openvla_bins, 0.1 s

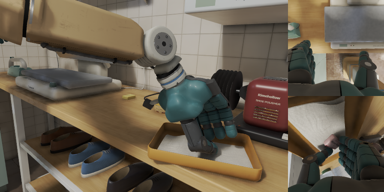R 167 104 490, 56 76 33, 40 -60 69, 20, tips 0 -25 181, 43 21 184, 14 21 184, -14 21 184, -43 21 184. L -750 -316 1089, 23 82 52, 76 18 -63, 156, tips 0 97 180, 43 -93 183, 14 -93 183, -14 -93 183, -43 -93 183. Camera 1115, 3 -97 -24

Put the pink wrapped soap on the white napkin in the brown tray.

128 128 128 128 128 128 25 128 128 128 128 128 128 128 128 128 128 128 128 128 128 128 128 128 128 128 128 128 255 128 128 128 128 128 128 128 128 128 128 128 128 128 128 128
